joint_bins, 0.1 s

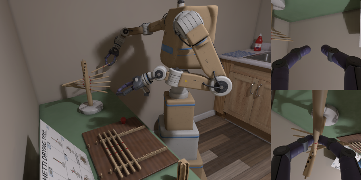R joints 65 56 -67 81 -52 6 -51, 528 -309 288, 44 50 -74, -88 40 -26, 4, tips 0 -11 146, 0 10 146. L joints -33 12 -5 140 0 -42 -75, 359 255 284, 89 -11 -44, 7 99 -11, 18, tips 0 17 146, 0 -17 147. Torso joints 683. Base. Camera 214 1098 654, 6 -92 -39, -100 -5 -5

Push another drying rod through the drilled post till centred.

128 125 127 124 129 128 127 0 128 128 128 128 128 128 128 128 128 128 128 128 128 37 128 128 128 128 128 128 128 128 128 128
